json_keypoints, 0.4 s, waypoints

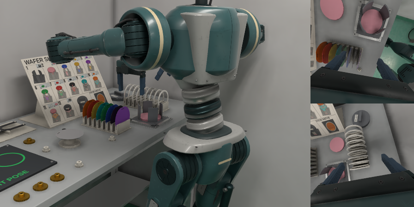R 488 -259 170, 48 18 -86, 36 -93 0, 110. L 365 19 163, 2 -6 -100, -94 -35 0, 93. Base. Camera -782 848 533, 74 -61 -29, -63 -77 4
{"right": {"points": [431.1, -279.9, 273.2, 465.2, -197.8, 169.7, 511.4, -319.3, 170.2]}, "left": {"points": [362.6, 27.1, 282.3, 312.6, -0.4, 162.6, 418.2, 39.1, 162.6]}, "base": [0.0, 0.0, 0.000]}

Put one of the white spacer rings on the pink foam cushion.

{"right": {"points": [385.1, -279.6, 227.8, 445.2, -187.6, 146.9, 490.9, -309.4, 146.8]}, "left": {"points": [355.5, 127.7, 279.2, 341.9, 78.4, 166.7, 397.4, 99.2, 166.5]}, "base": [-0.1, 0.0, 0.000]}
